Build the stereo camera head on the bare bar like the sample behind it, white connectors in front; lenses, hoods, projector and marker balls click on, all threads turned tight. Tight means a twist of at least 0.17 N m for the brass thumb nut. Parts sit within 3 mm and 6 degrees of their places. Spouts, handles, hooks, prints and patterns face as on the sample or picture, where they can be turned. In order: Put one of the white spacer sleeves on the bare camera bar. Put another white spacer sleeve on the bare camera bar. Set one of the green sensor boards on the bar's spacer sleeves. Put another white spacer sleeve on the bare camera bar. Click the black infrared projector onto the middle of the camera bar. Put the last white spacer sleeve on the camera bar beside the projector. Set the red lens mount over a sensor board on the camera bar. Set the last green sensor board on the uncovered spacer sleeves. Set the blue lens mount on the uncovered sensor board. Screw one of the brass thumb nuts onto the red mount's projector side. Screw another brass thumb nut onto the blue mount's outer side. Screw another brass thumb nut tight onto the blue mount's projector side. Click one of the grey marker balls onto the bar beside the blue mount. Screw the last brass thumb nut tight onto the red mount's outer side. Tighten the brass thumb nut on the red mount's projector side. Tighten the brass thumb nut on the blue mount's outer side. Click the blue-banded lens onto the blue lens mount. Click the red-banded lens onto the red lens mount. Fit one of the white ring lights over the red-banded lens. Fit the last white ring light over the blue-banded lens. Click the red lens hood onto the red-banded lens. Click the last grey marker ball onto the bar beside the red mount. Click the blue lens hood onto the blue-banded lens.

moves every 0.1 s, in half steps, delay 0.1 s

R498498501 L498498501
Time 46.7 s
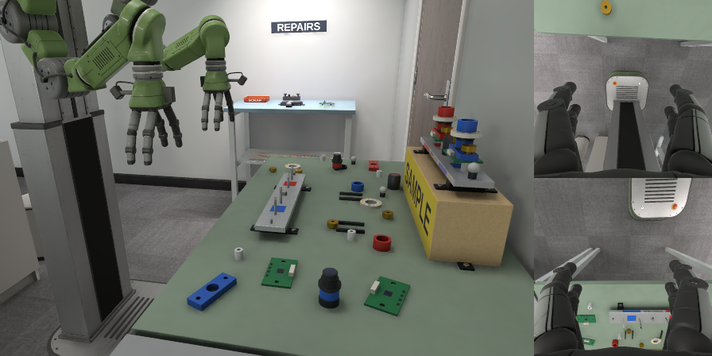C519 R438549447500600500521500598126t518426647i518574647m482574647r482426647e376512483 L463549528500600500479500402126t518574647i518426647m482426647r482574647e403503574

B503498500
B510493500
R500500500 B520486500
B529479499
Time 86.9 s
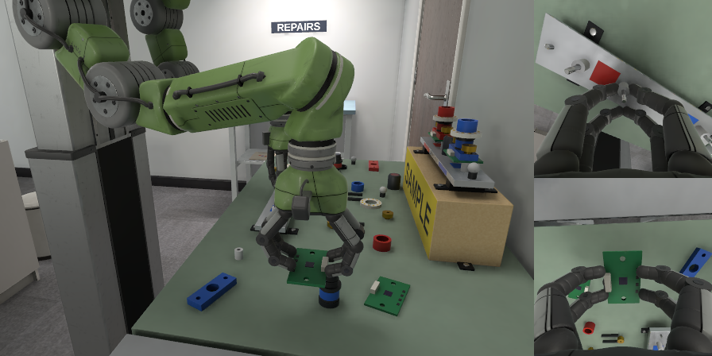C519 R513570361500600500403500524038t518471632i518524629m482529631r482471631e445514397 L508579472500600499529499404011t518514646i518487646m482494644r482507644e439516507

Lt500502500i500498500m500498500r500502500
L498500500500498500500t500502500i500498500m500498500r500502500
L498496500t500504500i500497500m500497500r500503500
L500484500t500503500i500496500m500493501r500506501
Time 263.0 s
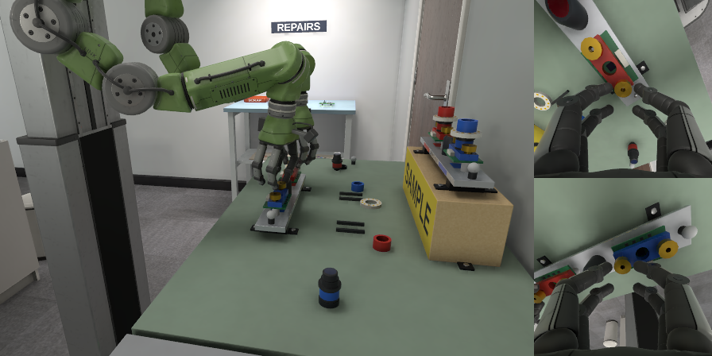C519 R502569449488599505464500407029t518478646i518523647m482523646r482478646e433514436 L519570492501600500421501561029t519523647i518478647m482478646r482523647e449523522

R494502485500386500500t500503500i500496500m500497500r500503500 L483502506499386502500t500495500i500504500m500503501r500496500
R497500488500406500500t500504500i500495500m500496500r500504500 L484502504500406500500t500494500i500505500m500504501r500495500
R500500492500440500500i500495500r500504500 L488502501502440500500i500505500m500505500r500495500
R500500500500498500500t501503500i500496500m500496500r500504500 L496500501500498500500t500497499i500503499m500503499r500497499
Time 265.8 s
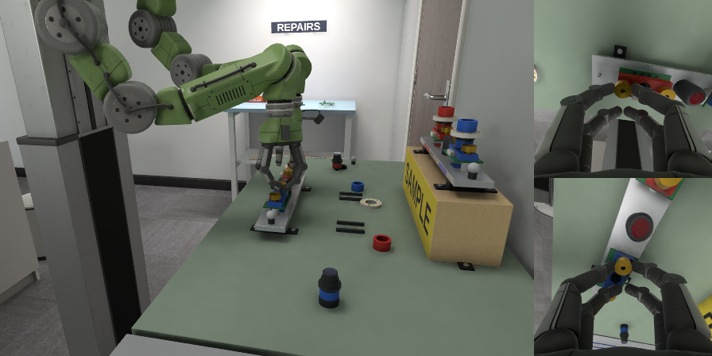C519 R506570443500599488600500498019t518483646i518518647m482509643r482491643e432524437 L512570490494600502470500405019t518517647i518482647m482492643r482509643e446511523

R482498504500614500500t500504499i500492498m500499500 L506500515496614493500t500496499i500506499
R487498505500596500500t500501500i500498500m500501500 L507498513497596497500t500499500i500501500m500500499r500501500
R491500506500568500500t500499500i500501500m500502500r500499500 L506498509498568499500t500501500i500499500
R495500503500534500500m500503500r500498500 L501500504500534498500i500499499m500499499r500501499
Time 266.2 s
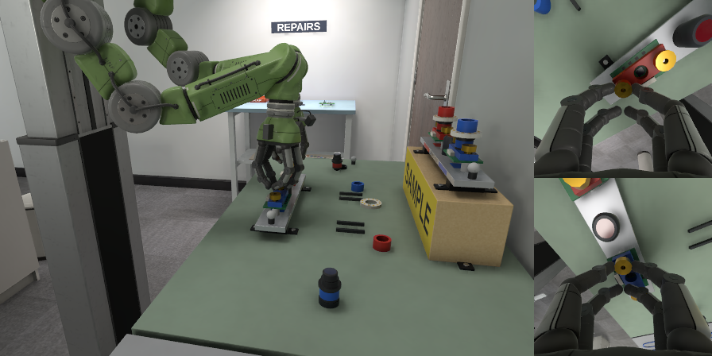C519 R503570445492599491575500434021t518482647i518519647m482509643r482492643e434524437 L513570493499600502416500446021t519518647i518481647m482491643r482510643e444509524

Rt500498499i500502499m500503500r500497500 Lt500501499i500498499m500497500r500502500
Rt500497499i500502499m500503500r500496500 L498498500t500502499i500497500m500496501r500503500
Rt500496500i500503500m500504501r500496501 L498498500500500500500t500504499i500496500m500496501r500504500
Rt500498501m500504501r500496501 Lt500503500i500498500
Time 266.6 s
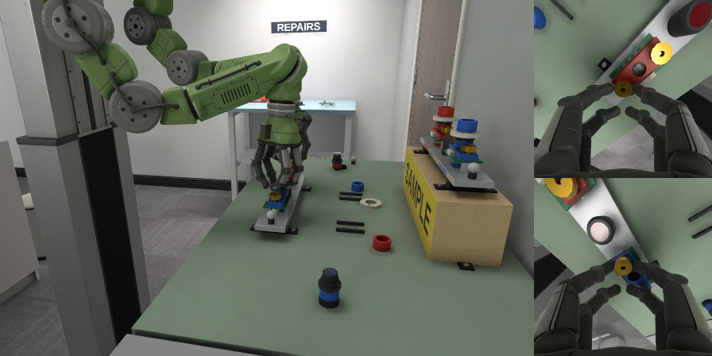C519 R503570445491599491572500431026t518480646i518521646m482512643r482488643e434524437 L513570493499600502413500450026t518520647i518479646m482488643r482512643e444509524

Ri500501500m500506502r500493502 Lm500494502r500506502
R500498500500492500500m500506502r500493502 L498498499500492500500m500493502r500507502
R501498498500468500500m500506502r500494502 L495498495500468500500m500493502r500506502
R505496495500438500500r500496501 L492496494502440501500m500495502r500505502
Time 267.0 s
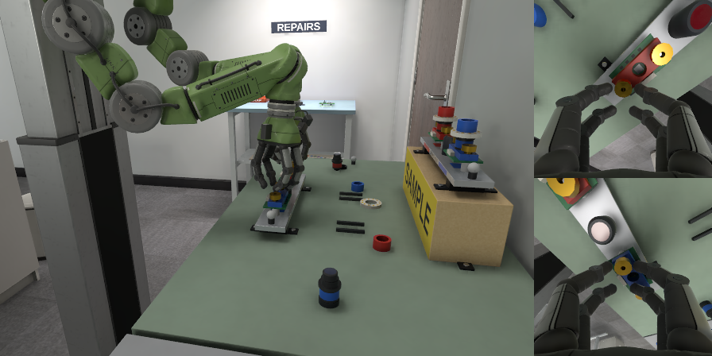C519 R504570444492599490579500439028t518478647i518522647m482520646r482481646e434524437 L513570492499600502419500442030t518523647i518477646m482481645r482519645e444509524

R509496494500408500500t500499500r500497501 L489496490503412503500
R511496495500388500500 L491496486503396505500
R514498499500382500500 L492496485501390506500m500499500
R515498503500380498500m500501500 L496496484501388506500
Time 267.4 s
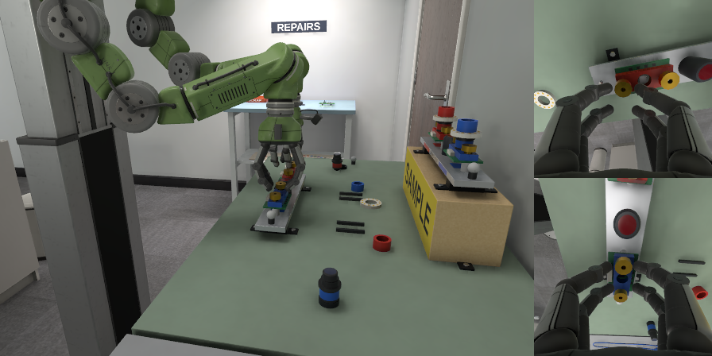C519 R506569444500599488600500499029t518477647i518522647m482521646r482478646e433524437 L512570490495600502467500406030t518523647i518477646m482478647r482522647e445511523

R512498506500380498500 L500498484499388506500
R512496509500378500500 L503496485499388506500
R509498512500380500500 L505496487497388505500
R505498513500380500500 L507498488497388503500
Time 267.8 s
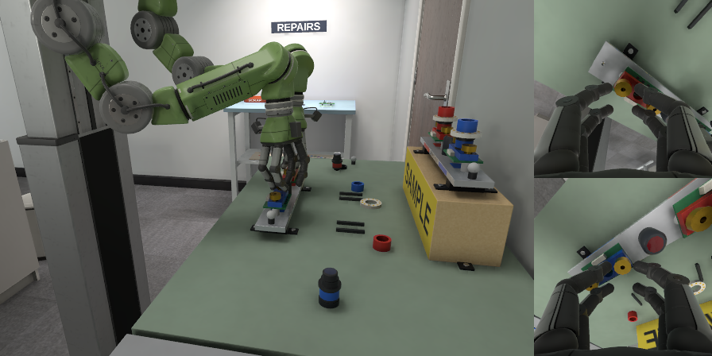C519 R510569446510599493555500584029t518477647i518522647m482522646r482478647e430524436 L512569486491599494556500417030t518523647i518477646m482478647r482522647e448514522

R501500514500380500500 L510498491499388502500
R500498516500380500500 L511498493499388502500
R495498515500378500500 L511498495500388500500
R493498514500378500500 L512498499500388500500
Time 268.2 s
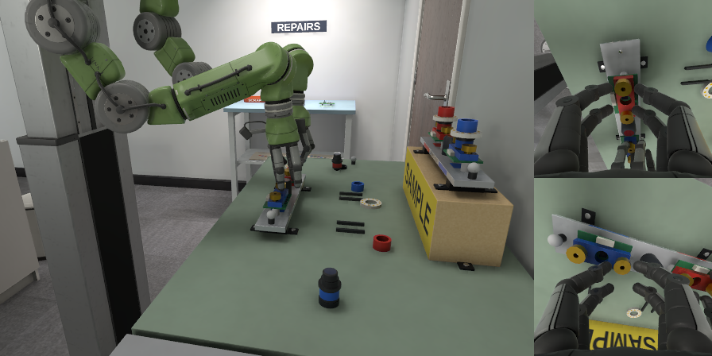C519 R510569449512599503480500598029t518477647i518522647m482522646r482478647e429524436 L515569485496599489597501475030t518523647i518477646m482478647r482522647e447517523

R491500512500380500500 L513498501502388500500
R486500511500380500500 L513500503504388501500
R483498508500378500500 L512500506504388501500
R482498504500378500500 L511500510502388501500
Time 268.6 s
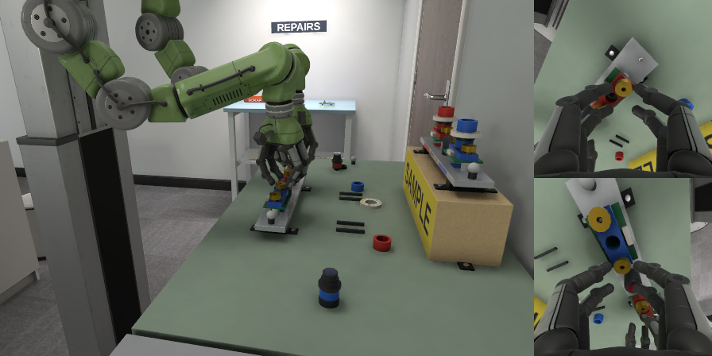C519 R508569452505599511411499546029t518477647i518522647m482522646r482478647e430522435 L518569485505600492584500554030t518523647i518477646m482478647r482522647e446520523

R484500502500378500500 L507502513503388505500
R484500500500380500500 L507500513503388505500
R485500495500378500500 L504500516501388506500
R486500491500378500500 L500500516499390506500
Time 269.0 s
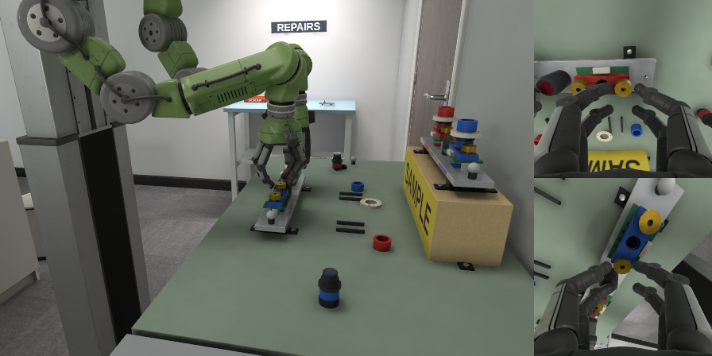C519 R504569451493599510414499450029t518477647i518522647m482522646r482478647e433518436 L520569488505600499507500600030t518523647i518477646m482478647r482522647e448521522

R485500489500380500500 L496500517499388506500
R489500486500380500500 L491500516499388504500
R492500485500378500500 L489502515497388505500
R495500487500386500500t500504500i500496500m500497500r500504500 L486500511497390503500
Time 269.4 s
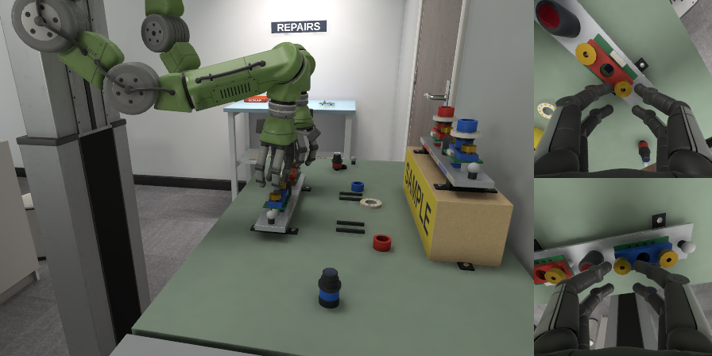C519 R502569449488599503474499404029t518477647i518522647m482522646r482478647e434515436 L519570491502600501439500580030t518523647i518477646m482478647r482522647e449522522

R499500488500406500500t500505500i500495500m500496500r500505500 L483500508498388500500
R500502492500440500500t500505500i500495500m500496500r500505500e500482500 L483502506500394500500t500496500i500503500m500504500r500496500e493508504
R498500499502496500500t500501500i500499500m500499500r500501500 L484502504500410500500t500495500i500504500m500505500r500495500
R496500507502550500500t500505498i500493498m500494498r500506498 L490500500500442500500t500495500i500504500m500505500r500495500
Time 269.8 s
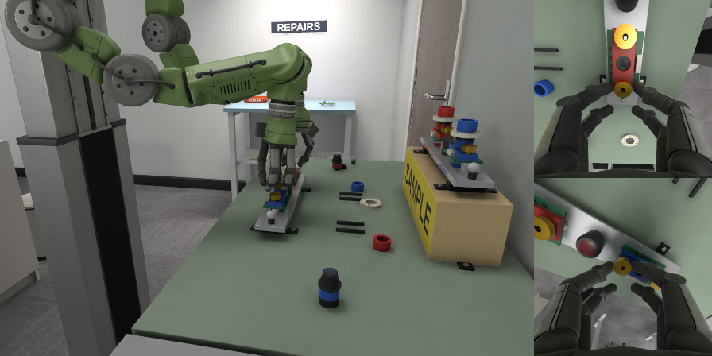C519 R502570447488599497526500404021t518482647i518519647m482519646r482483647e434511436 L516570493500600500400500506024t518520647i518479646m482480647r482519647e447524523

R499498513500592500500t500510496i500485494m500487495r500513495 L498500500500498500500t500497500i500504500
R501498514500614500500t500514494i500479491m500482493r500518492 L508500498500552500500t500496499i500505499m500505499r500495499
R504498516500620500500i500481492m500487495 L514500497500592500500t500491497i500512496m500512496r500488496
R508498515500620500500t500513495i500482493m500493498r500507497 L515498492500612500500t500488495i500517493m500516493r500484493
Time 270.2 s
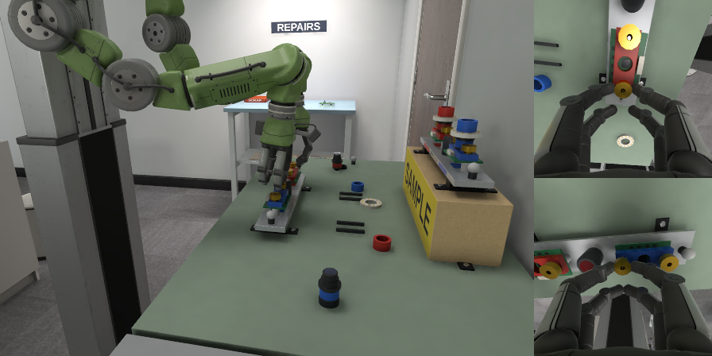C519 R503570450489599506453500412018t518483646i518517646m482507642r482494642e433514436 L517570493500600500405500533019t519518647i518482646m482487645r482513645e448524523

R511498512500622500500t500512496i500483494m500496499r500505499 L512498489501620498500t500490496i500514495m500510496r500490496
R512498507500622500500t500511496i500484494m500497499r500504499 L509498488503622495500t500492497i500510496m500501499r500499499
R512498506500620500500t500509497i500486495m500498500r500502500 L507498484503620495500t500495498i500506498m500497501r500503501
R513498501500620500500t500508497i500488496m500501500r500499500 L502498483503620493500t500496498i500505498m500496501r500504501
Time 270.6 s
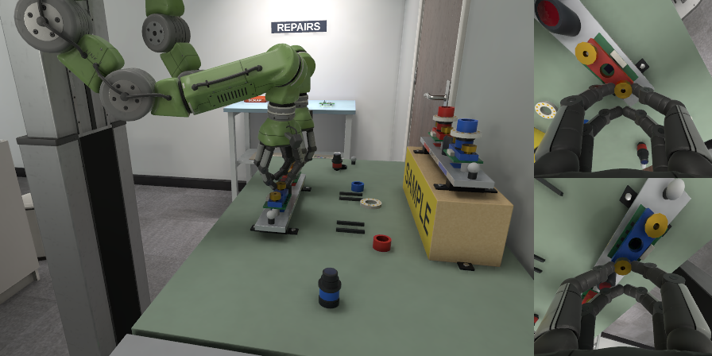C519 R506570452497599512402500481018t518483646i518517646m482507643r482494643e431519435 L520570490503600501465500594019t519517646i518482646m482493643r482507643e449522521

R514498497500622500500t500506498i500491497m500503501r500498501 L498498482501622494500m500497501r500503501
R513500495500622500500t500505499i500493498m500504502r500496502 L494496483498620492500t500494498i500507498m500500501r500500501
R510500491498622500500m500504502r500496502 L490496484496620493500t500491497i500512496m500505498r500495498
R508498490500622500500t501504498i500494498m500504501r500496501 L489498486497620495500t500488495i500515494m500509496r500491496
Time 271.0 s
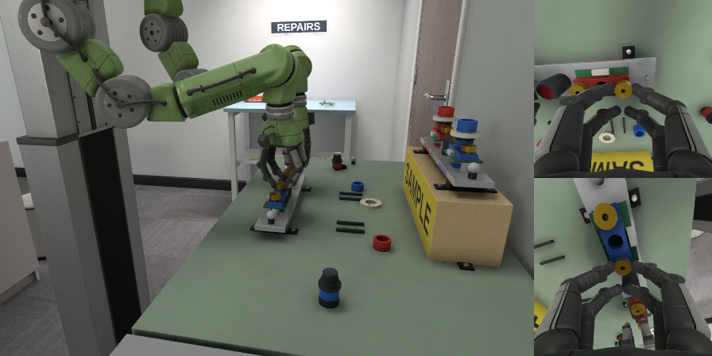C519 R509570451507599511417500556019t518483647i518518647m482510644r482491644e429521435 L520570487506600497541501591019t519518646i518482646m482491644r482509644e448522522

R507500486500622500500t501504499i500495499m500504501r500496501 L485498489497622497500t499489496i500513495m500506497r500494497
R503500485500622500500t500503499i500496499 L484498491495622497500t499491497i500511496m500502499r500498499
R498500484500622500500t500505498i500494498m500501500r500500499 L483498496496620499500m500501500r500499500
R496500484500622500500i500492497m500498499r500502499 L481496498498622499500t500492497i500510496
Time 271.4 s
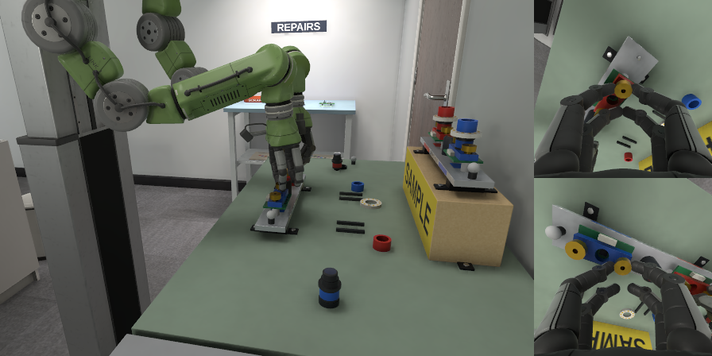C519 R511570448512599501492500600020t518482647i518518647m482514645r482487645e428523435 L517570485502599489597501525018t518517646i518483646m482493642r482507642e446521523

R492500485500622500500t500506498m500497499r500503499 L482498502500622498500i500509497m500501500r500499500
R489498486500622500500t500508497i500489496m500495498r500505498 L483498506500622500500t500493497i500508497m500499500r500501500
R485498489500620500500t500510497i500487496m500493498r500506498 L483498508502620500500t500494498
R484498491500620500500t501509497m500495498 L486498511503620497500
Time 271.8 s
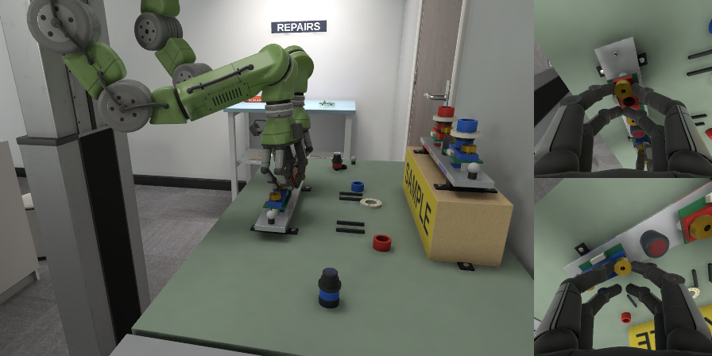C519 R509570444507599490580500560019t518483646i518518646m482509643r482492643e430523436 L513570486492599492573500432019t518517646i518482646m482492643r482508643e448517522

R482498494500622500500t501508498i499488496m500499500r500501500 L487498513503622495500t500493498i500509497m500501500r500499500
R481498498500622500500t500506498i499491497m500502501r500498501 L491498514503622493500t500491497i500511496m500503499r500497499
R482498502500620500500t500504499i499493498m500505502r500496502 L495500515500622492500r500498499
R482500504500614500500t500503499i500495499m500502501r500498501 L498500519498622492500t500493498i500510497m500501500r500499500
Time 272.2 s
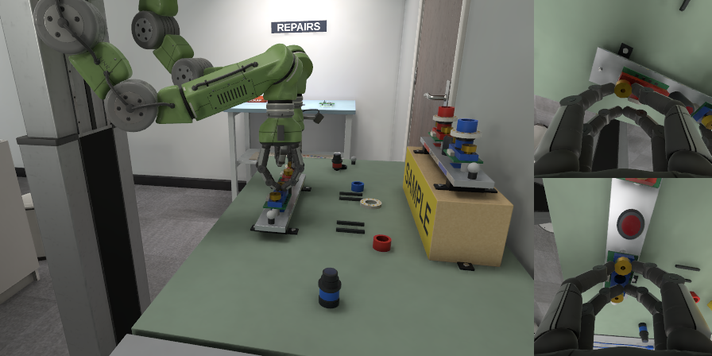C519 R505570444497599488597500476019t518483647i518518647m482510644r482492644e433523437 L512570489493600500493500400018t519517646i518482646m482493643r482507643e446514522

R487500505500594500500t500501500i500499500m500499500r500501500 L502498518499622494500t500494498i500508498m500499501r500501501
R491498504500568500500t500499500i500500499m500498499r500502499e506502501 L506500515499614494500t500496498i500505498m500499500r500501500e491476506
R495498503500536500500t500499500i500501500m500499499r500500499e506506501 L507500511497594495500t500499500i500501500m500500499r500500499
Rt500498499i500501499m500501499r500498499 L506498507497568497500t500501500i500499500
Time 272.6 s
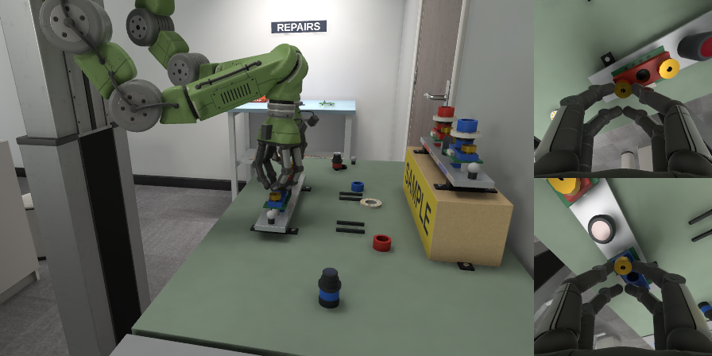C519 R503570445491599491572500430022t518481647i518520647m482509644r482492643e434524437 L513571492499600502422500437020t519518647i518482646m482492643r482508643e444510524

Rt500498500i500502500m500503500r500497500 L501498504498534499500i500499500m500499500r500501500
Rt500496500i500504500m500508501r500492501 L499498502500510500500t500502499i500498499m500498500r500502500
Rm500509502r500490502 Li500498500m500497501r500503501
Ri500501500m500508503r500490503 L500498498500500500500t500504500i500496500m500496501r500504501
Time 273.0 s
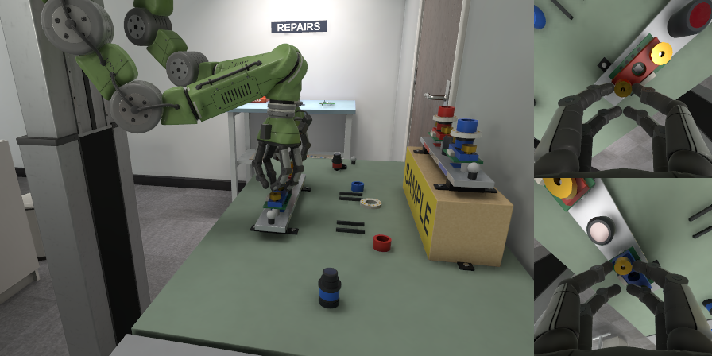C519 R503570445491599491572500430028t518478647i518522647m482514644r482487644e435524437 L513570493499600501414500450024t519520646i518480646m482491643r482509643e444510524

Rm500506502 Lt500502500i500498500m500494501r500506501
R500500498500492498500m500504501r500496501 L498500499500492500500m500491502r500509502
R501498498500468498500r500498501 L493498497502468500500m500491502r500508502
R505496495500438500500 L490496494502440501500t500501500m500493502r500507502
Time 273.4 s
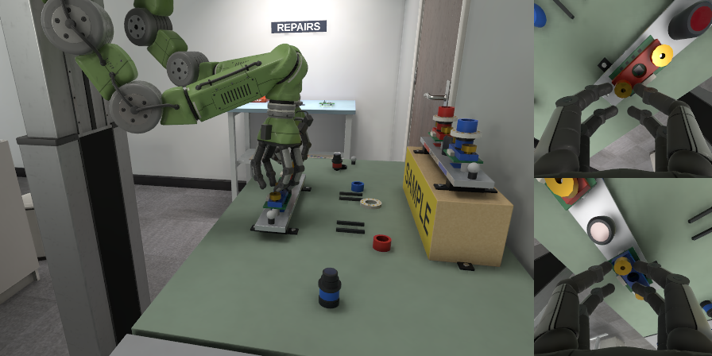C519 R504570444492599491575500434030t518477647i518523647m482521646r482479646e434524437 L513571492499600502416500445028t519522646i518477646m482484644r482516644e444510524

R509496494500408500500 L489496490503412503500
R511498495500388500500 L491496488503396505500m500498501r500503501
R514498499500380500500 L494496485501390506500
R515498501500380500500 L496498484501388506500m500499501
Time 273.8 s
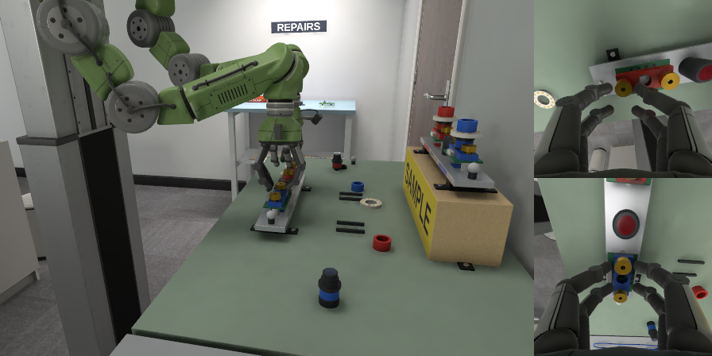C519 R506569444500599488600500498030t518477647i518523647m482522646r482478647e433524437 L512570490495600502467500405029t519523646i518477646m482478646r482522646e445511523

R513496505500380500500 L498498484499388506500
R510498508500380500500 L503496485497388507500
R509498512500380498500 L505496487497388505500
R505498513500380498500 L507498488499388504500
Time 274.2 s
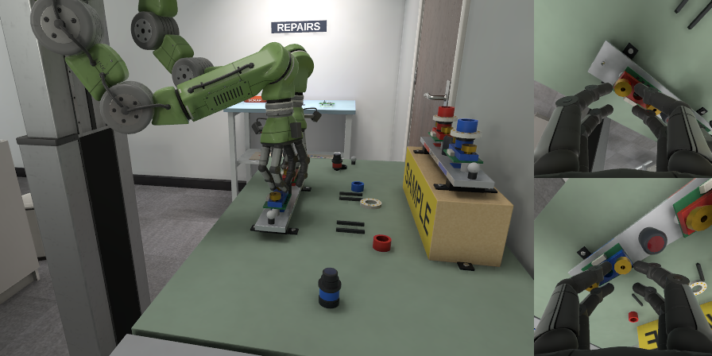C519 R510569445510599493555500583030t518477647i518523647m482522646r482478647e429524436 L512569486491599494556500417029t519523646i518477646m482478647r482522646e448515522

R504498516500378500500 L508498492499388502500
R500498516500378500500 L511498493498388500500
R495498515500380500500 L511498495498388500500
R493500514500380500500 L514498499500388500500
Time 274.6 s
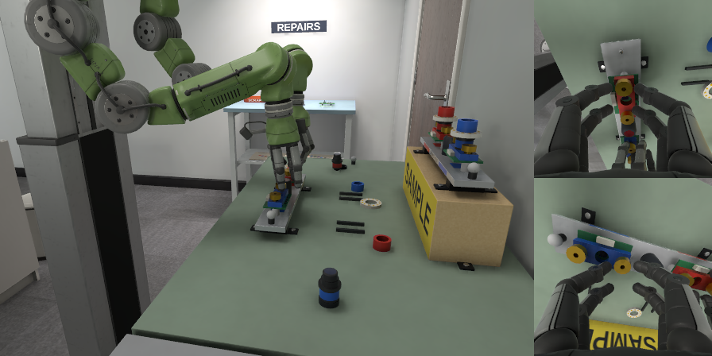C519 R510569449511599504470500595030t518477647i518523647m482522646r482478647e429523435 L515569485498599488599500485029t519523646i518477646m482478647r482522646e447519523

R489500513500380500500 L513500501502388500500
R486500511500378500500 L513500503504388501500
R485498508500380500500 L512498507505388503500
R485498506500380500500 L511500510505388503500
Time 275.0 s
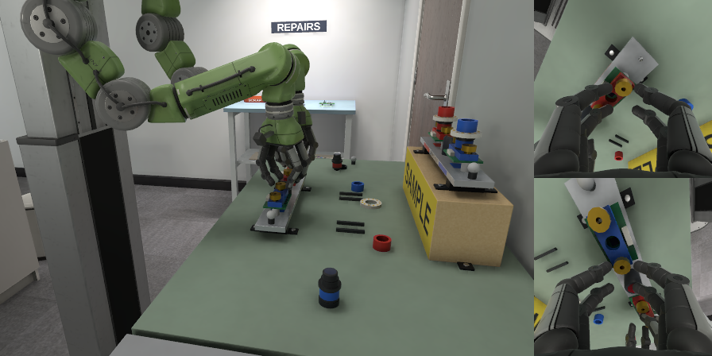C519 R508569451505599511411500546030t518477647i518523647m482522646r482478647e430522435 L518569485505600492584500555029t519523646i518477646m482478647r482522646e446521523

R482500502500380500500 L509500512503390503500
R481500498500378500500 L505500513501388506500
R482500494500378500500 L502500516501388506500
R486500491500378500500 L498502517501388506500
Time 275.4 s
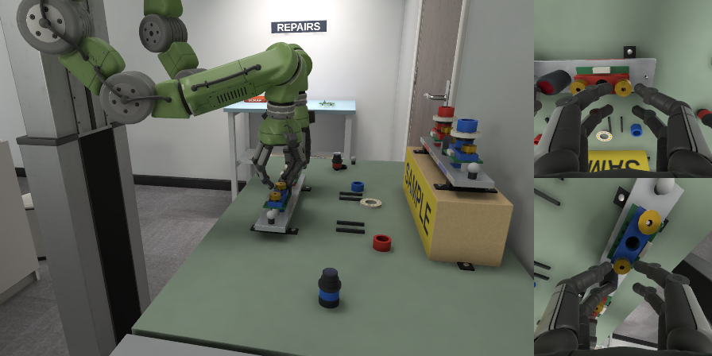C519 R504569451493599510413499451030t518477647i518523647m482522646r482478647e432518435 L520570489505600499507500600029t519523646i518477646m482478647r482522646e448522522

R487500489500378500500 L495500515499388506500
R491500488500380500500 L493500516497388505500
R492500485500380500500e503470503 L491500514497390503500e502506501
R495500487502386500500t500505500i500495500m500497500r500504500e499472502 L487502513497390503500
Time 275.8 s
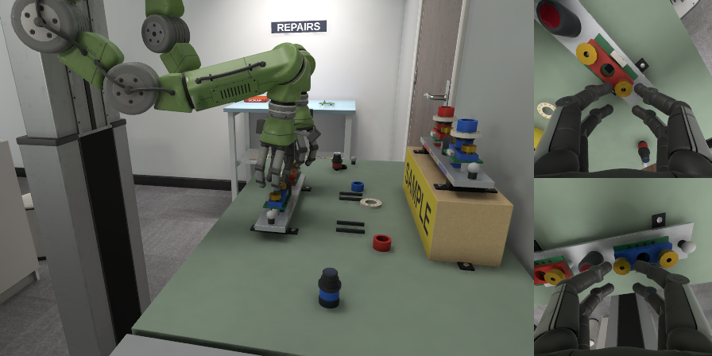C519 R502569448487599501484499401030t518477647i518523647m482522646r482478647e434513436 L519570492501600501431500573029t519523646i518477646m482478647r482522646e449523522

R497500488502404500500t500506500i500494500m500496500r500505500 L483500508499388502500
R498502492500440500500m500496501 L483502506500394500500t500497500i500503500m500505499r500497500
R498500499500498498500t500504499i500495499m500496499r500505499 L484502504500410500500t500496500i500504500r500496500
R497498507500550498500t500508497i500488496m500490497r500511496 L490502500500442500500m500504500r500496501
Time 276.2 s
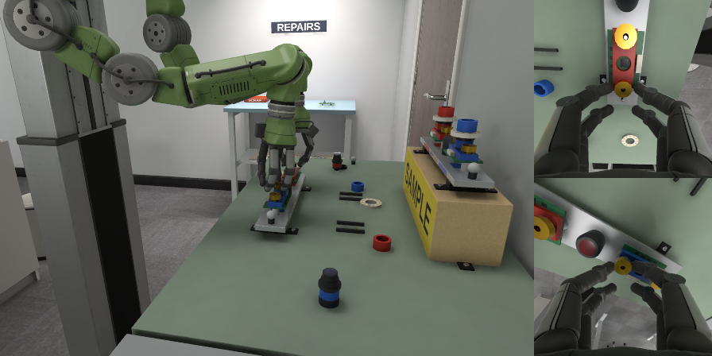C519 R502570447488599497525500403021t518482647i518519647m482518647r482483647e433511436 L516570493500600500400500506025t519520646i518479646m482481646r482520646e447525523

R499498513500588500500t500509496i500487495m500489495r500512495 L498500499500498500500t499500500i500500501m500501500r500499500
R501498514500608500500t500506498i500491497m500495498r500505498 L506498499500550500500t500496499i500506498m500507498r500494498
R503498514500614500500t500504499i500494498m500502501r500498501 L512498497500588500500t500490497i500514496m500514495r500486495
R507498513500614500500t500503499i500496498m500506502r500494502 L513498495500608500500t500486495i500520492m500519492r500481492
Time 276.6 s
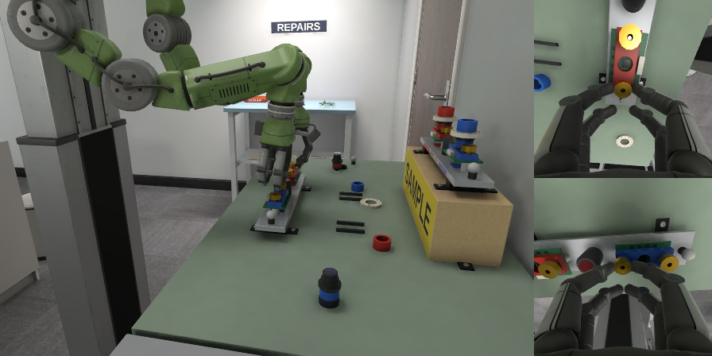C519 R502570450489599505454500411019t518482647i518517647m482510644r482491643e433514436 L517571493500600500405500531019t519518646i518482646m482488644r482513645e448524523

R509498510500614500500t501502499i500498499m500506502r500494502 L512498491501614498500t500488495i500518493m500514494r500486494
R512498507500616500500 L509498488503614497500t500488496i500517494m500507498r500493498
R512498506500616500500 L507498484503614495500t500491497i500514495m500503499r500497499
R513500503500616500500t500504498i500495498m500499499r500501499 L504498483501616494500t500493498i500511496m500501500r500499500
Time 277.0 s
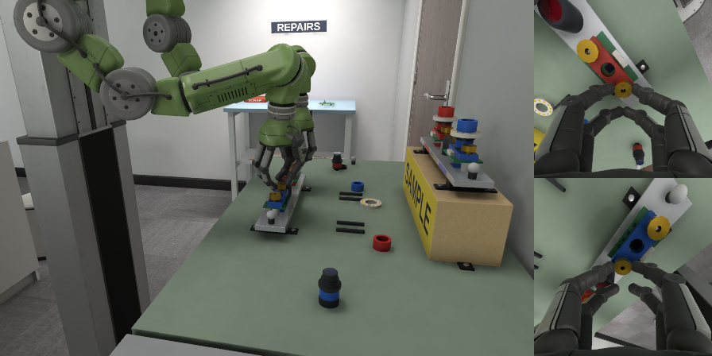C519 R505570452495599511406499465021t519482647i518518647m482516645r482486645e432517435 L520571491502600501450500587018t519517646i518483646m482494642r482507643e449523522

R512500499500616500500t500507497i500492497m500495498r500504498 L498498484501616494500t500494498i500508498m500498501r500502501
R511498495500616500500i500490497m500494498r500506498 L496498484501614494500t500496499i500505499m500496502r500504502
R511498493500614500500t500510496i500487495m500492497r500508497 L492498485498614492500t500497499i500504499m500495502r500505502
R510498491500616500500t500511496i500485494m500492497r500508497 L489498486496616493500i500503499m500495502r500505502
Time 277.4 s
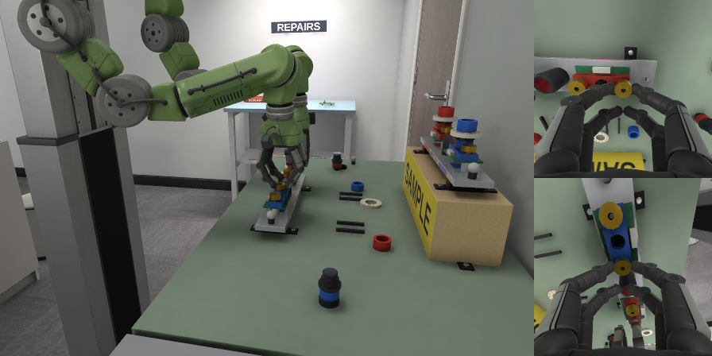C519 R508570451505599511412499547019t518482646i518518646m482511644r482490643e430521435 L520570487506600498532500595019t519518646i518482646m482492644r482509644e448522522

R507498488500616500500i500486495m500495498r500505498 L487498489497614495500t499498499r500504501
R505498487500616500500t500509497i500488496m500499500r500501500 L486498491497614497500i500502500m500497501
R501498485500616500500t500507498i500490497m500501501r500499501 L484498493496616499500i500503499m500499500
R499498486500614500500i500491497m500503501r500498501 L483498498496616499500t500496499i501506498m500502499r500498499
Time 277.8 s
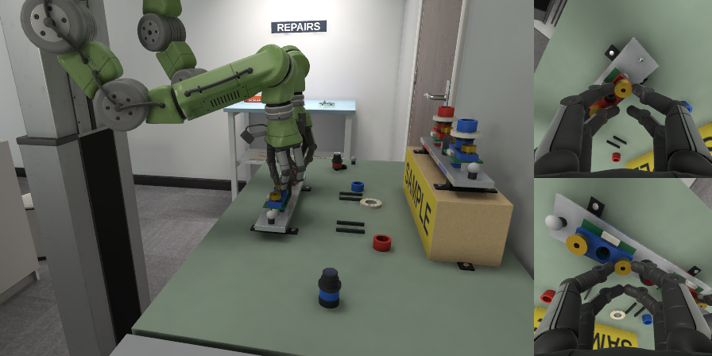C519 R511570449512599503478499597019t518483646i518518646m482508642r482494642e428523435 L517570485504599490592500538021t518518646i518481647m482487646r482514646e446522523

R496498484500616500500t501506499i500493498m500504502r500497502 L482500500498614499500t500494498i500509497m500505498r500495498
R494498485498616500500t501504499i500494499m500505502r500495502 L482500502500614500500t500492498i500510497m500506498r500493498
R491498488500616500500t500503499i500495499m500505502r500495502 L485500506502616500500r500496499
R488500491500616500500t500502499i500496499m500504501r500495501 L485500508501616498500t500494498i500506498m500501500r500499500
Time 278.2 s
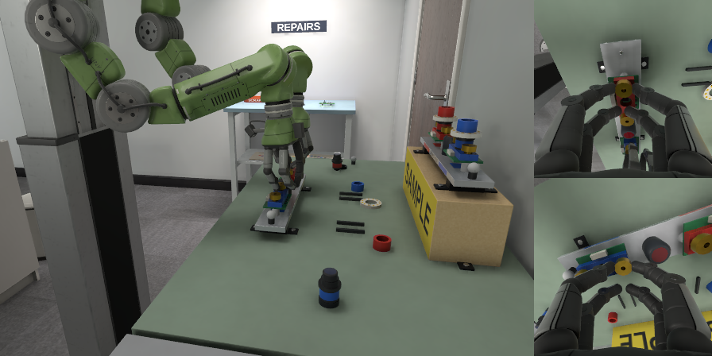C519 R509570445509599492567500575021t518482647i518519647m482513645r482489645e429523436 L514570485494599490585500447018t519517646i518483646m482492644r482508644e448518522

R486500491500616500500i500496499m500503501r500496501 L486500511501616498500t500496499i500505499m500497501r500503501
R484500493500614500500t500502499i500497499m500503501 L489500515503616495500t500497499i501504499m500496502r500504502
R483498498500614500500t500502499i500496498m500501500r500499500 L493500514503616493500t499497499i501503499m500495501r500505501
R484498500500608500500t500504499i500495498m500499500r500502500 L493500514501616494500t499497499i501502499m500496501r500504501
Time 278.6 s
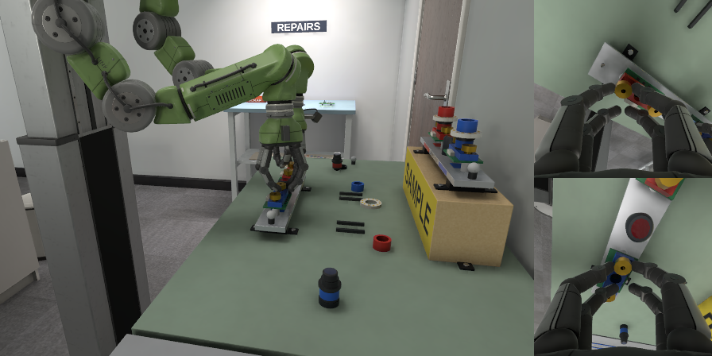C519 R506570443500599488600500500022t518481647i518519647m482516646r482486646e432523437 L512570488492600499516500401020t519518647i518482647m482489645r482512645e447515522

R486498501500586500500t500506498i500491497m500495498r500505498e508502500 L498498517501616494500t500498499i501502499e487474505
R490498502500560500500t500509497i500488496m500492497r500508497e510504500 L502500516499608494500i501503499
R495498503500534500500t500507498i500490497m500495498r500505498 L503500512499586494500t500497499i501505499m500501500r500499500
R497498503500516500500t501506498i500491498m500499500r500501500 L502500510497560497500t500494498i501508497m500505498r500495498
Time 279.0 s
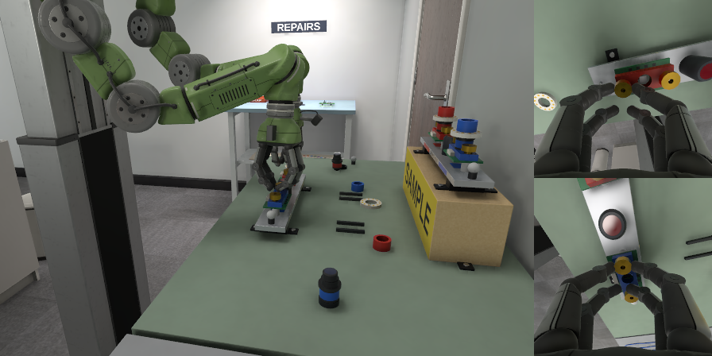C519 R504570444495599489589500455019t518483646i518518646m482510644r482491643e433524437 L512571491496600502448500414021t519518646i518481647m482487645r482514646e445512523

R498498500500506500500t501504498i500494498m500503501r500497501 L501498506498534499500t500493498i501510497m500506498r500494498
Rt501503499i500495499m500504502r500496502 L500498502500516498500i501508497
Ri500496499m500504502r500496502 Lt499495498i501506498m500501500r500499500
Rt500503499m500503501r500497501 L498498500500502500500t499496499i501504499m500498501r500503501
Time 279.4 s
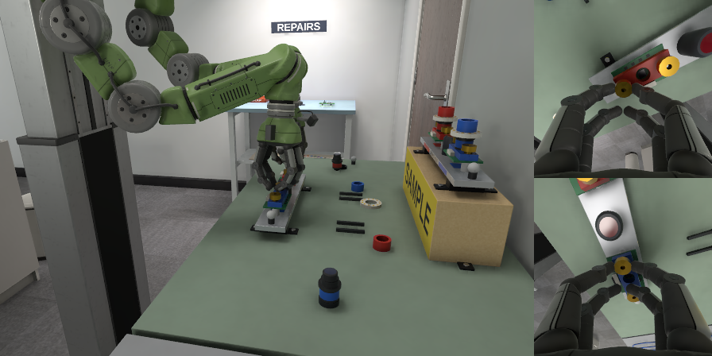C519 R504570444494599489587500451020t518482647i518518647m482513645r482489645e434524437 L513571492498600502430500428019t519517646i518483646m482492644r482509644e444511524

Ri500497499m500503501r500497501 Lt499497499i501503499m500496501r500504501
Rt500503499 Li501503499m500496501r500504501
R496500501500510500500 L498498500500508500500t500498499i501502499m500496501r500504501
R493500504500536500500i500496499m500500499r500501500 L503500503500534498500i501502499m500498501r500502501
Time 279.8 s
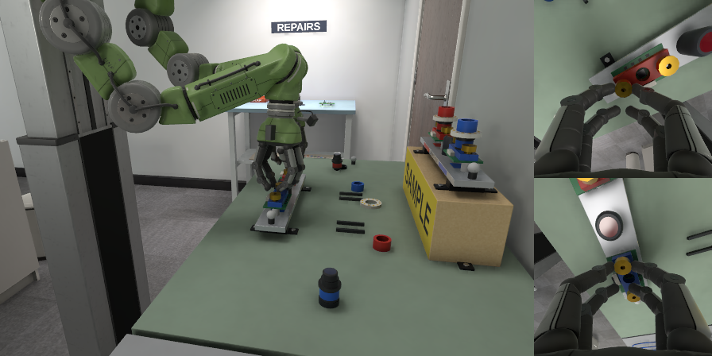C519 R504570444494599489587500450020t518482647i518518647m482516646r482486646e434524437 L513570492498600502430500429020t518518646i518482646m482489645r482512645e444511524

R493498504500550500500t500502500i500497500m500499500r500501500 L503500505498550499500
R495498503500536500500t500501500i500499500m500499500r500501500 L503500503498536499500t500499500i500501500m500501500r500499500
R496500501500514500500t500499500i500500499m500501501r500499500 L500498502500514498500t500501500i500501500m500501499r500499499
R498500500i500501499m500502500r500497500 Lt500501500i500499500m500500499r500500499
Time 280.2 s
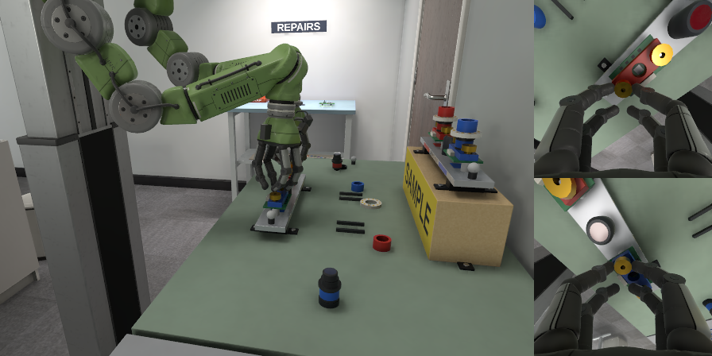C519 R503570445491599491571500429023t518481647i518520647m482515646r482487646e434524437 L514571493499600501414500450022t519519647i518481647m482488645r482513645e444511524

Rt500498499i500501499m500503500r500496500 Lt500502500i500498500m500498500r500502500
Rt500497500i500502500m500504500r500496500 L498500500500500500500t500502500i500498500m500497500r500503500
Rt500497500i500503500m500504500r500496500 Lt500503500i500497500m500496500r500504500
R498498500i500502500m500503500r500496500 Lt500501500i500498500m500494501r500505501
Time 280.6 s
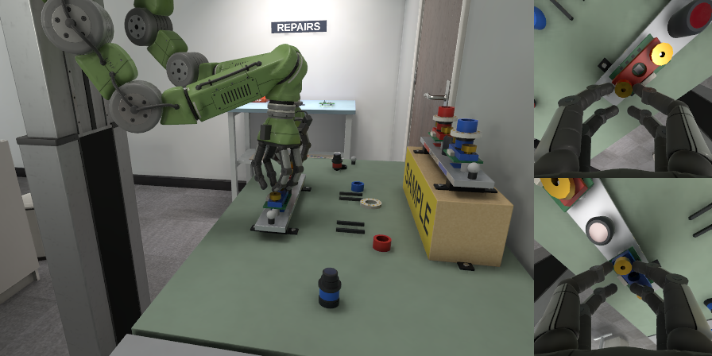C519 R503570445491599491571500429028t518478647i518522647m482519646r482482646e435524437 L514571493499600501413500450027t519522647i518479647m482485645r482516645e444511524

Rm500503500r500496500 L498498499500492500500i500499500m500494501r500505501
Rr500497501 L493496497500468502500m500495501r500504501
L490494494502440501500m500496501r500503501
L489494490503412503500
